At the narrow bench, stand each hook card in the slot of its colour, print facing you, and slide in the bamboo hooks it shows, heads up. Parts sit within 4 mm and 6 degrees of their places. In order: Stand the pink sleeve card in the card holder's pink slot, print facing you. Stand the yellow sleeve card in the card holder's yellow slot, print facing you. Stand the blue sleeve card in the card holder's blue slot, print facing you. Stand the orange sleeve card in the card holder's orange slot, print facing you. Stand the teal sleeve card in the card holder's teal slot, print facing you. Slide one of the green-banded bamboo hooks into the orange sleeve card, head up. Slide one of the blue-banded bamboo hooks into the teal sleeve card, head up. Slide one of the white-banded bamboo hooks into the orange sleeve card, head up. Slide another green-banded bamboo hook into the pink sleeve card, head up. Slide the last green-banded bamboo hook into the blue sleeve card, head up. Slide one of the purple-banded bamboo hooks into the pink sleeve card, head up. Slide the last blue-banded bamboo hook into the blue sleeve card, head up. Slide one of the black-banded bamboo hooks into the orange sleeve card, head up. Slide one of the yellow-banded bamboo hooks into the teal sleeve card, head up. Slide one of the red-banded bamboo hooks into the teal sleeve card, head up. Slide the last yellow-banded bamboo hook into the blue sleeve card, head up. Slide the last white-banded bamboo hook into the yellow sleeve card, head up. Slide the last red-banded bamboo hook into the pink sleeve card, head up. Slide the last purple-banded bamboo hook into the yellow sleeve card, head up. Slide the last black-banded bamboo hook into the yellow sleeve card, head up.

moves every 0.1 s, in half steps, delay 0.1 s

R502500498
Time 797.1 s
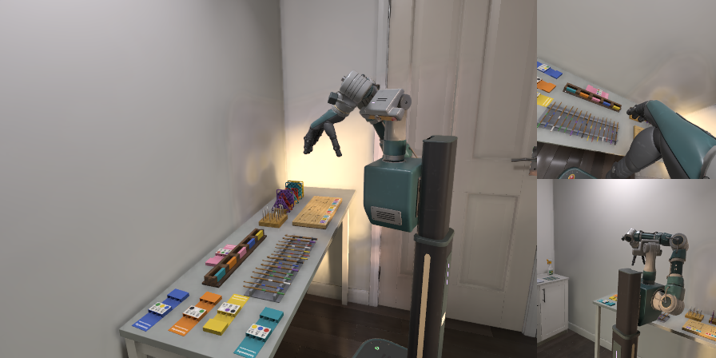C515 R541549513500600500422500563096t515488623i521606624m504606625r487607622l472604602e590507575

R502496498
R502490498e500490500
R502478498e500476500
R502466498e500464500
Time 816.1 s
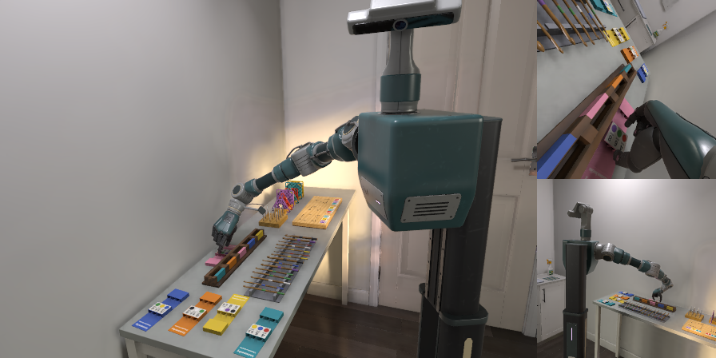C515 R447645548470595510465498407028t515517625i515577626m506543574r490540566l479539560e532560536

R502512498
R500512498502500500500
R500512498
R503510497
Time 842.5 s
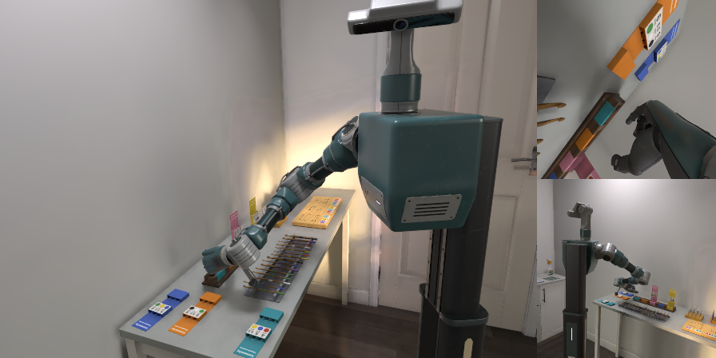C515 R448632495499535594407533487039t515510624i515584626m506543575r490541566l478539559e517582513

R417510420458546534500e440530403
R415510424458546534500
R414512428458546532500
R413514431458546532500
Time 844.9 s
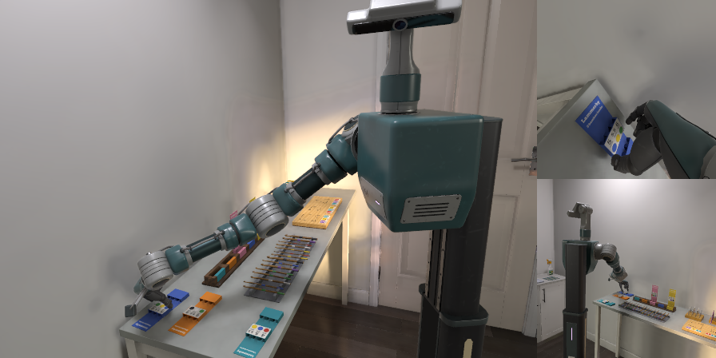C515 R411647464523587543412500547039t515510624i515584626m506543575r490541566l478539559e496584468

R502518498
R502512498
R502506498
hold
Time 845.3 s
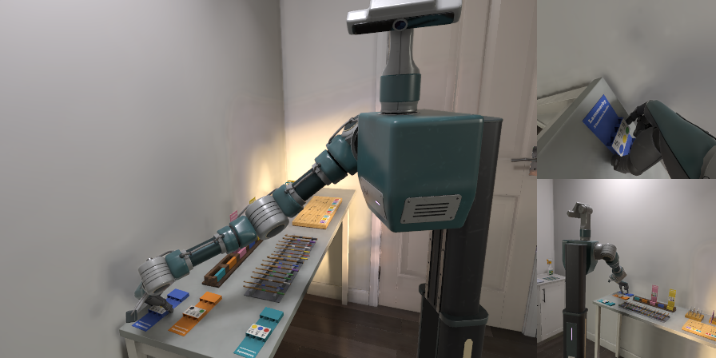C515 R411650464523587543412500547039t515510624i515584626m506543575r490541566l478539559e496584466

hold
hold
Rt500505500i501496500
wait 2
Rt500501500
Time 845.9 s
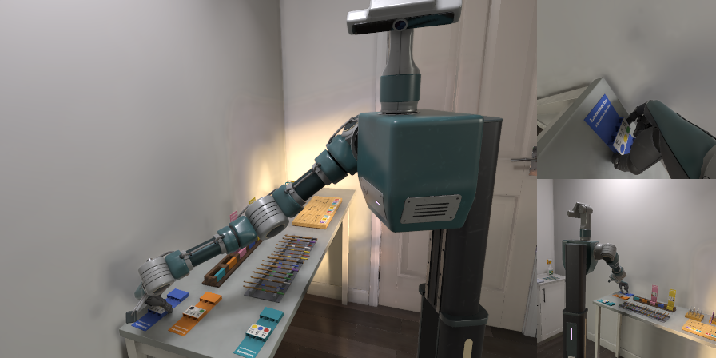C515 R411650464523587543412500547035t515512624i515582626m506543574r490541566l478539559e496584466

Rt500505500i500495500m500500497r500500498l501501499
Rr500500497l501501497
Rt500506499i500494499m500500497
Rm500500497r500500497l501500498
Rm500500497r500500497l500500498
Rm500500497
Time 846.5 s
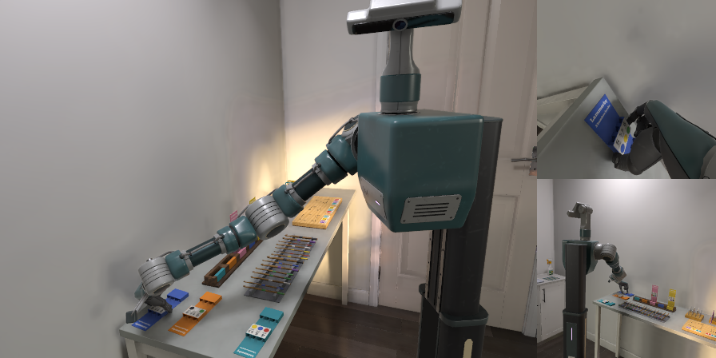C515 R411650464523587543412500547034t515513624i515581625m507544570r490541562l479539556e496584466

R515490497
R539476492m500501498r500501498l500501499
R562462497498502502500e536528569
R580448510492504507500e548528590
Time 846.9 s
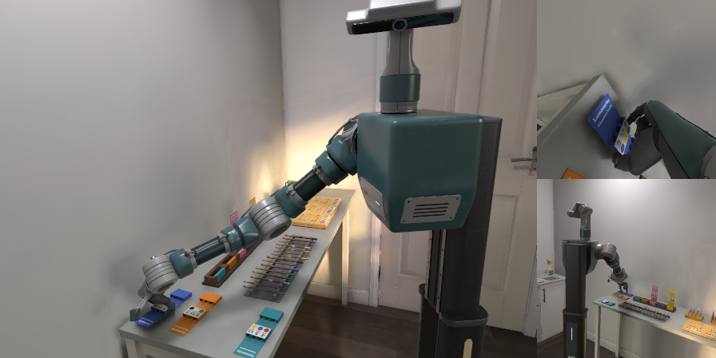C515 R419645463522588542412499548035t515513624i515581625m506544567r490541560l478540554e500588474

R589438526488508510500
R596432546482512516500
R599430563474516523500
R601432580469522528500
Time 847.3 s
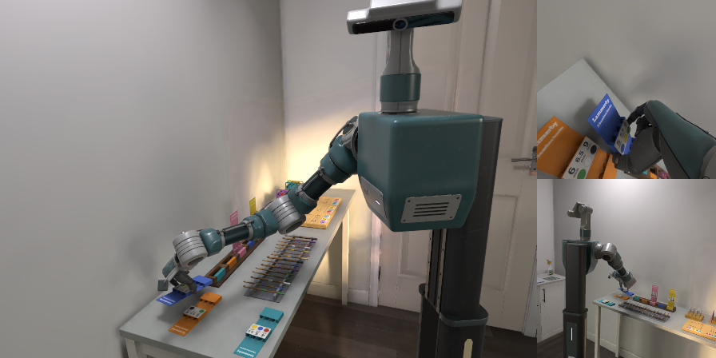C515 R435634471515594530416496554035t515513624i515581625m506545567r490541559l478540554e515593496

R599434590466526531500
R598440595466532533500
R595446599468536534500e628466604
R590452600469540536500
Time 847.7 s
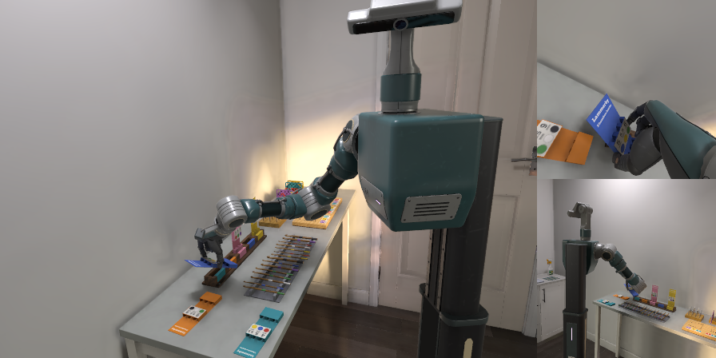C515 R456621492493600504432493573035t515513624i515581625m506545567r490541559l478540554e539590519

R587454599473544537500
R583460596477546538500
R580464593481548541500
R576472591482550543500
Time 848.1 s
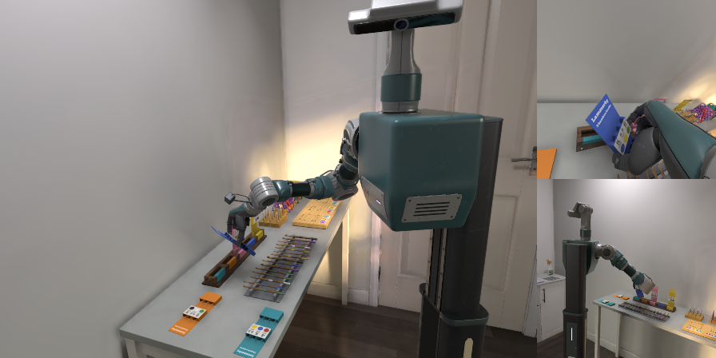C515 R470613512465594494462492592035t515513624i515581625m506545567r490541559l478540554e566580531

R572476590486554544500
R566484590490554545500
R560488589494554546500
R552496587497554549500e584546418
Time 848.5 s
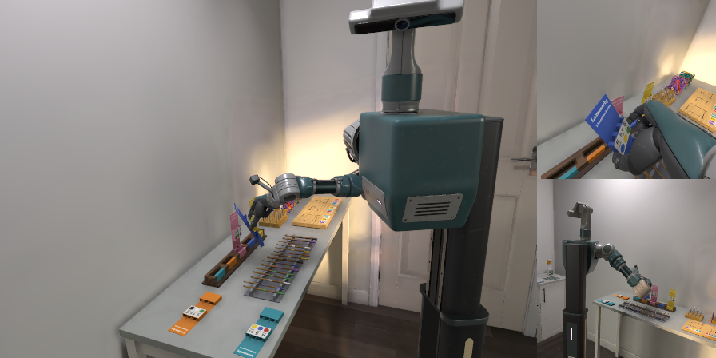C515 R481609528440580503495493600035t515513624i515581625m506545567r490541559l478540554e590583523

R542502587499552549500e557550416
R518514594499550549500e521558423
R494526599499546549500e482564433
R462536588500534537500e448556460
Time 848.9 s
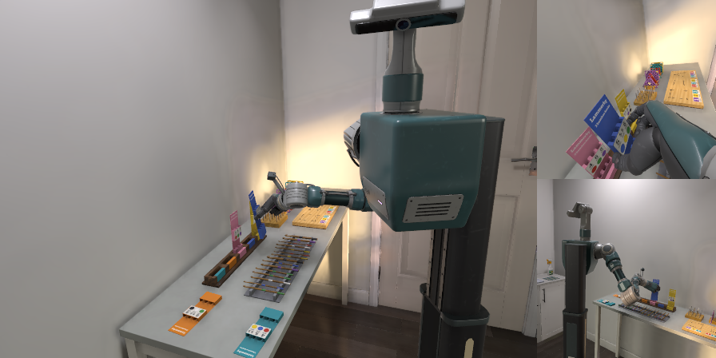C515 R485611548422557526531499595035t515513624i515581625m506545567r490541559l478540554e596594508

R442540569502518521500e428540490
R439532546e433524508
R452522524e448512511
R474508508e470504508
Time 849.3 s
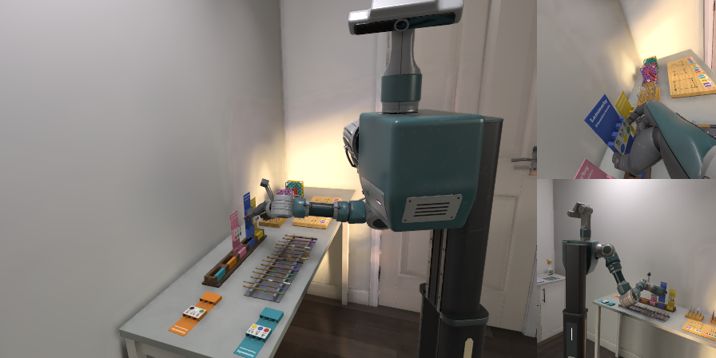C515 R474617559419549532538502592035t515513624i515581625m506545567r490541559l478540554e585600507

R490502500e485500505
Rt501506500e495500503
hold
hold
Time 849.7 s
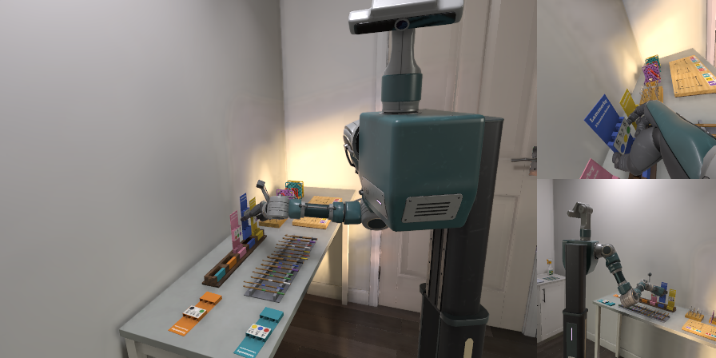C515 R473618560419549532538502592034t515513624i515581625m506545567r490541559l478540554e583600507

hold
hold
R500498498
hold
R498500498
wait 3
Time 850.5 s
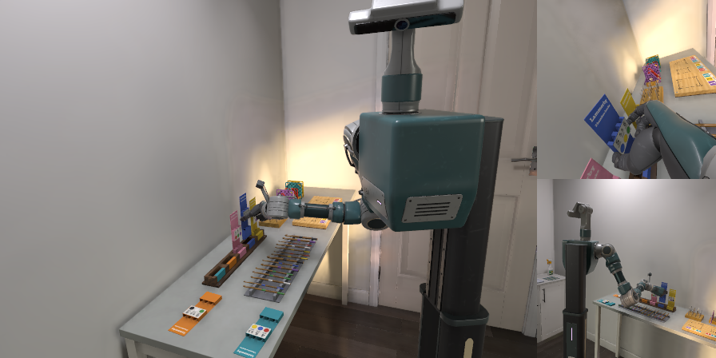C515 R472618560419549532538502592034t515513624i515581625m506545567r490541559l478540554e583600507

R501508496502502500500
R501516496504504501500
R499520496
R501518496
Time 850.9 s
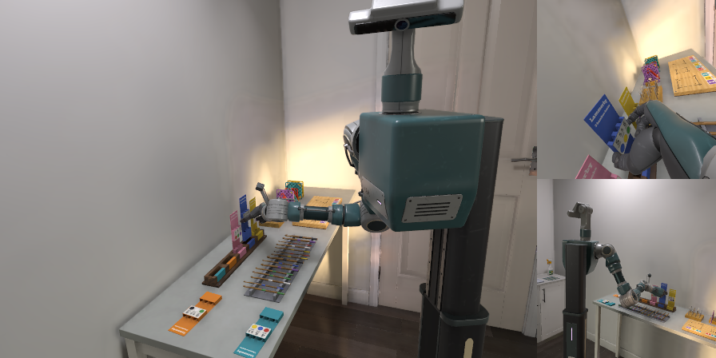C515 R472620560420548534540501592034t515513624i515581625m506545567r490541559l478540554e582602505

R501522496
R501524496e500500498
R500526498
R502524498
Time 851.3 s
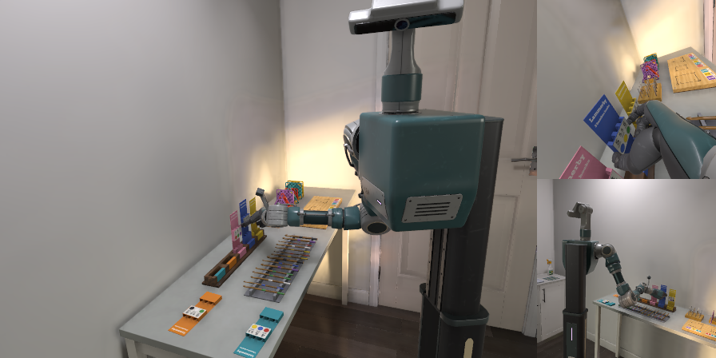C515 R472626559420548535540501592034t515513624i515581625m506545567r490541559l478540554e582602504

R500520498
R500514498
R500508498
hold
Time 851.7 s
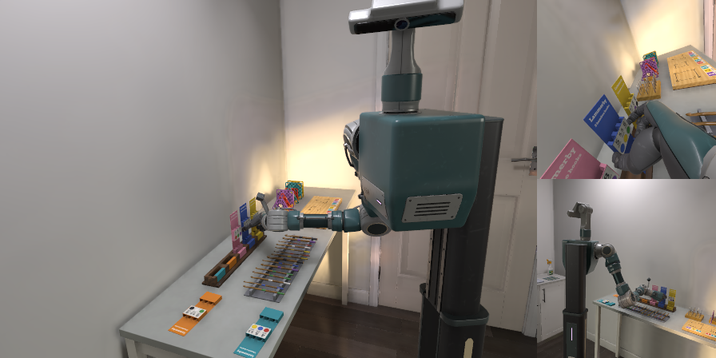C515 R472629559420548534540501592036t515513624i515581625m506545567r490541559l478540554e581603502

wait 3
Rt500503500i500497500
Rt499500500i500499500
Rt500499500i500501500
R500500498t500498500i500502500
Rt500498500i500502500
hold
Rm500500501r500500501l500500501
Rm500499504r500499503l500500502
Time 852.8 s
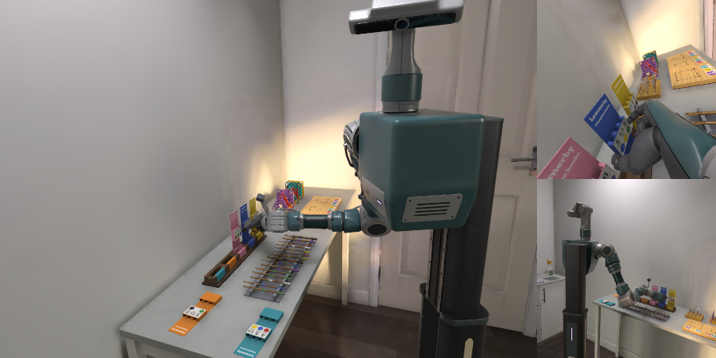C515 R472629559420548534540501592039t515511624i515584625m506545567r490541560l478540554e581603502

R516494491m500499505r500499505l500500503
R541488480m500499505l500500502e542490495
R572480463505496497500l500500502e576480488
R597472444513492489500m500500502r500500502e602466482
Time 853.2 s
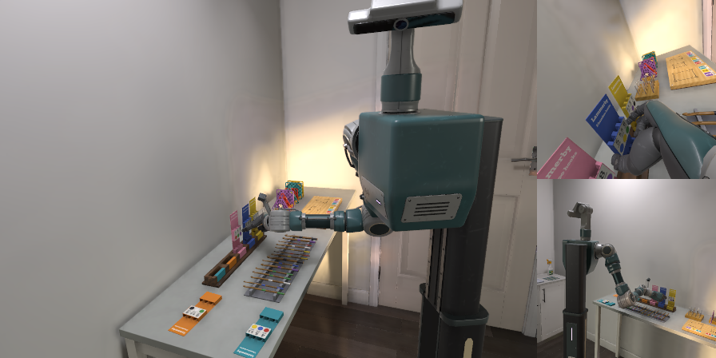C515 R477628557420549534540500592038t515510624i515584625m506543572r490540564l478540557e589602501

R591472422524486477500l501500501e599464479
R557480402535480463500e564472488
R509494387539474451500l501499501e517490498
R471504383539474443500e474512507
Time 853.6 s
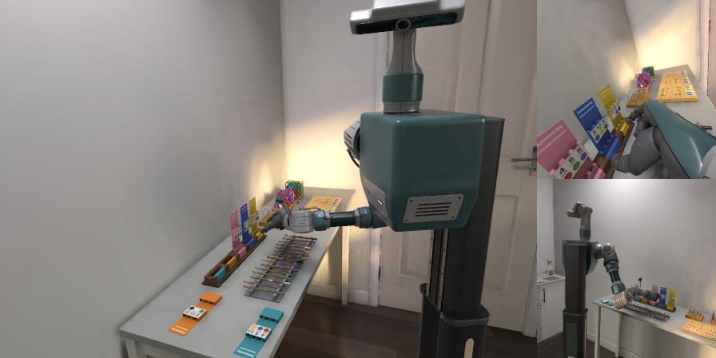C515 R492623541426557536527477593038t515510624i515584625m506543574r490540566l478540558e603596498

R444510381536474440500e439530509
R430514380530474437500l500499501e413542503
R422516380523472435500e395546495
R418518381519470434500e383546484
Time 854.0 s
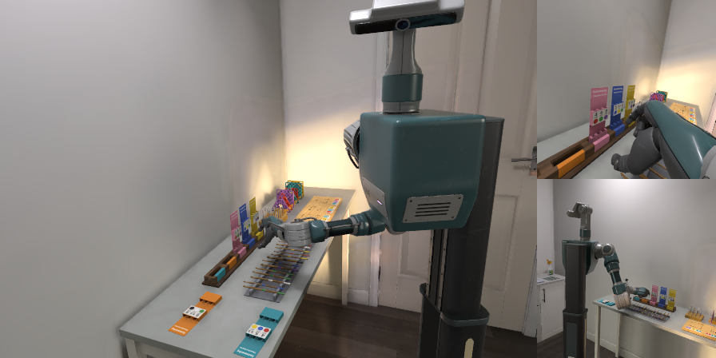C515 R481627515451578539490450586038t515510624i515584625m506543574r490540566l479539559e587604498

R415522385515468434500e375542474
R413524386511468433500e369536463
R411526386507466434500e365526454
R411526386506464436500e365516445
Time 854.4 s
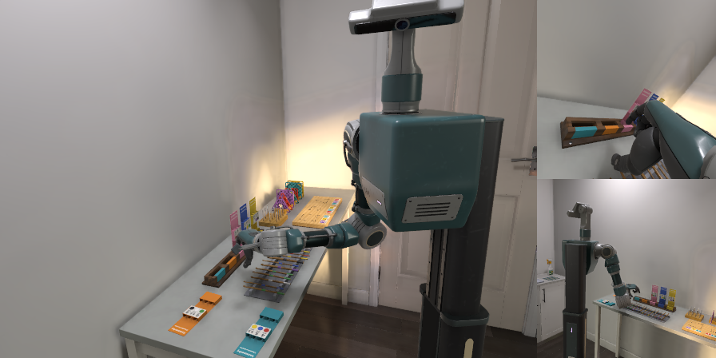C515 R465632492481590539450457575038t515510624i515584625m506543574r490540566l478539560e561611490

R410530388504464437500e366504439
R410532388503464439500
R415532395502464443500
R423532403501466451500
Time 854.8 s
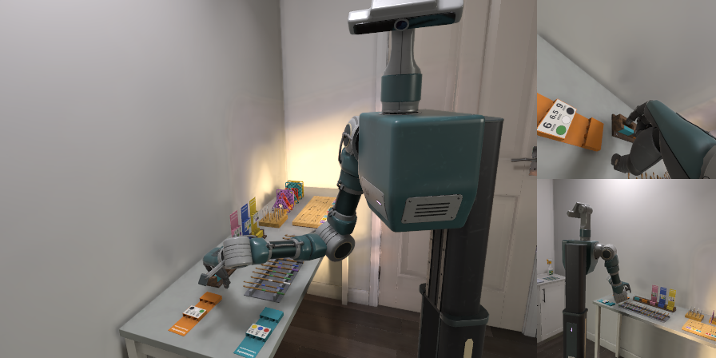C515 R450638472507591540423479560038t515510624i515584625m506543574r490540566l478539560e535611476

R441530425500474463500
R462526451499482475500
R481518473499490487500
R494508489
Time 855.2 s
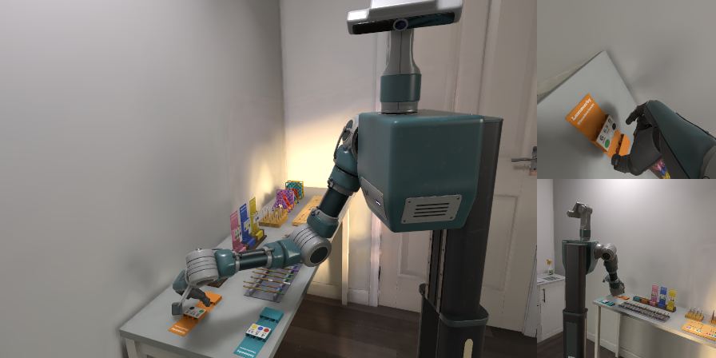C515 R439644459522587544411499546038t515510624i515584625m506543574r490540566l478539560e523607467

hold
hold
hold
hold
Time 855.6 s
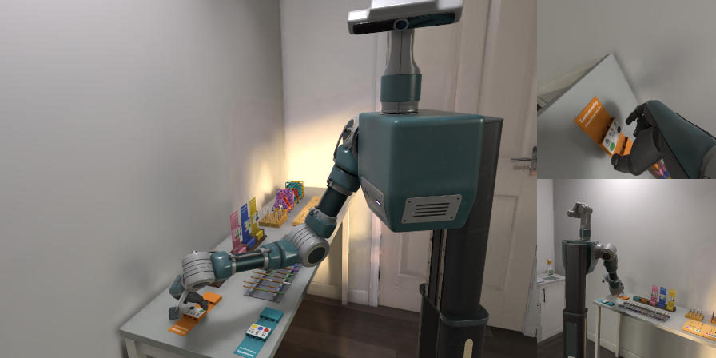C515 R439644458522587543411500546038t515510624i515584625m506543574r490540566l478539560e523607467

hold
hold
R502500498
R500506500
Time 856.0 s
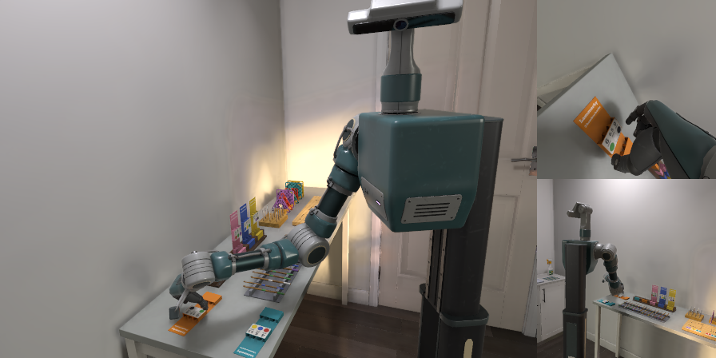C515 R439644458522587543411500546038t515510624i515584625m506543574r490540566l478539560e523607467

R500512500
R500516500
R502518498
R502518498
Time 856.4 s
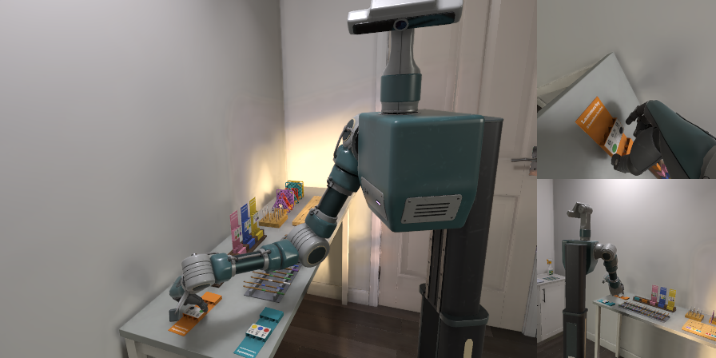C515 R438647458522587543411500546038t515510624i515584625m506543574r490540566l478539560e523607467

R502516498
R500512498
R502508498
hold
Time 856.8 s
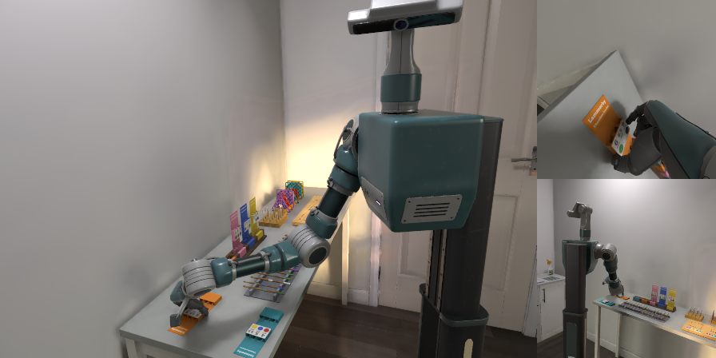C515 R438650458522587543411500546038t515510624i515584625m506543574r490540566l478539560e524607466

hold
hold
hold
hold
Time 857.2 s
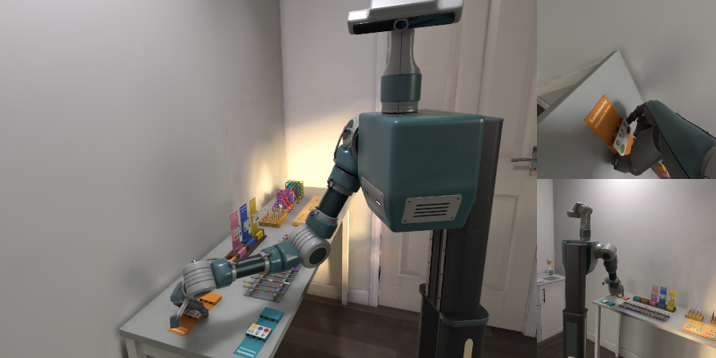C515 R439650458522587543411500546038t515510624i515584625m506543574r490540566l478539560e524607466

Rt500499500
hold
hold
hold
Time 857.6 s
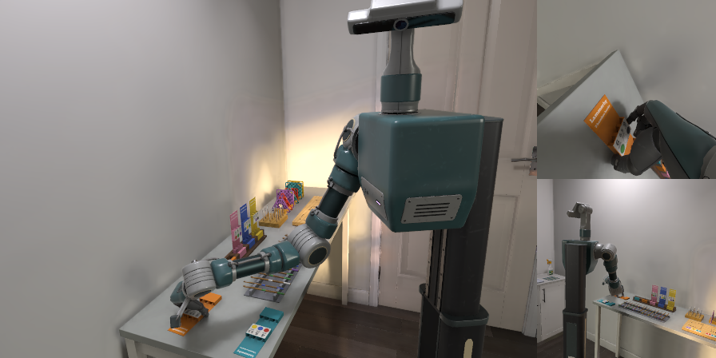C515 R439650458522587543411500546039t515510624i515584625m506543574r490540566l478539560e524607466

hold
hold
Rt500502500i500498500
Rt500505500i500495500
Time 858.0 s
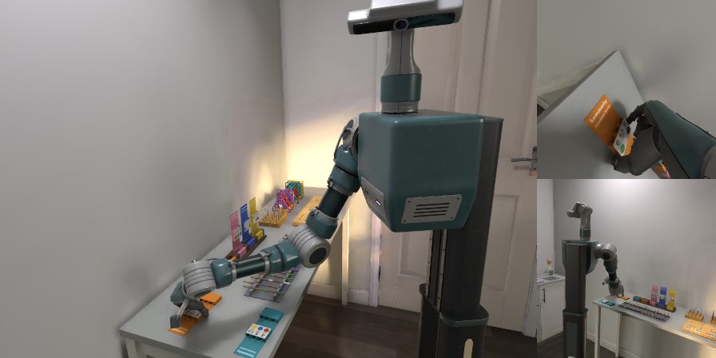C515 R439650458522587543411500546039t515510624i515583625m506543574r490540566l478539560e524607466

Ri500495500
Rt500499500i500499500
Rt500504500i500496500r500500499l500500499
Rt501506500i501494500m500500497r500500497l501501498
Rl501501497
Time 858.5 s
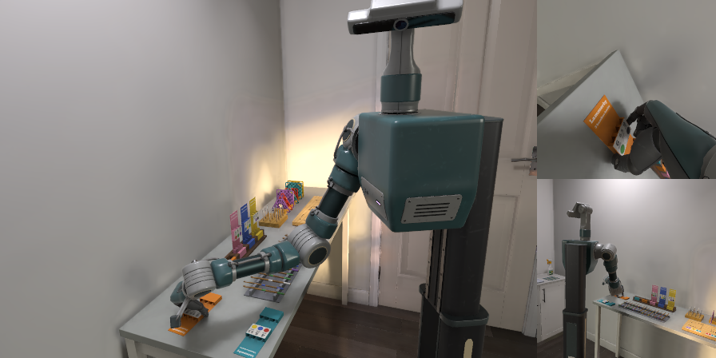C515 R439650458522587543411500546035t515512624i515580625m506543573r490540565l479539559e524607466

Rt501507500m500500497r500500497
Ri500494500m500500497r500500497l500500498
Rm500500497r500500497l500500498
R504498501m500500497r500501498l500500498
R512478503499504504500
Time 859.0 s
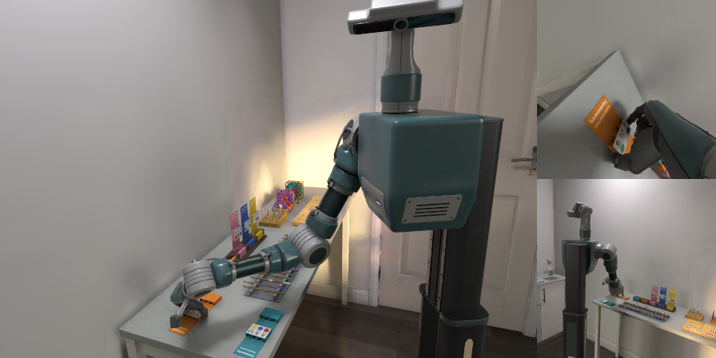C515 R439650458522588543411500546034t515513625i515580626m507543568r490541560l479540555e524607466

R521452507495508511500
R526430520490518528500m500501499r500501499l500501499e534512530
R527426537482528545500e549516538
R526432551478536554500e557518537
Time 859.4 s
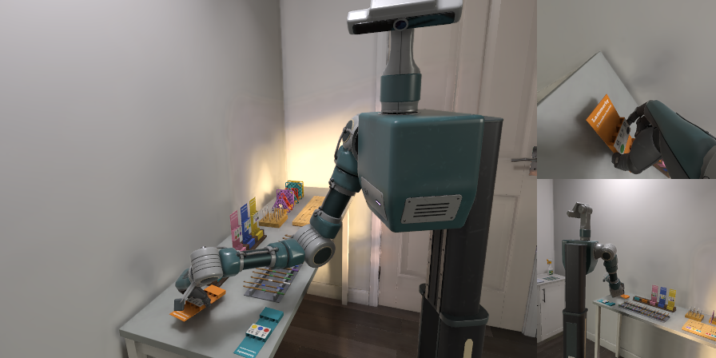C515 R442639462511593535418489556035t515513625i515580626m506544566r490542559l478540554e530610472

R524442559477538556500
R523450562477540556500
R525456563477540556500
R528462566477540556500
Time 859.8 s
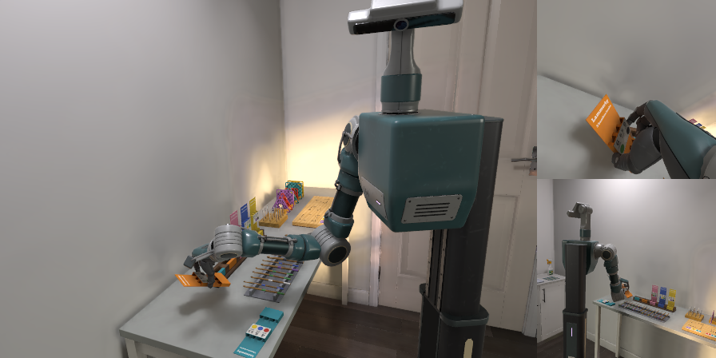C515 R446629474480596519444473579035t515513625i515580626m506544566r490542559l478541554e543613477

R530466568478540554500
R529468572478542554500
R531472574478542554500e557502513
R532476577478542554500e555498520
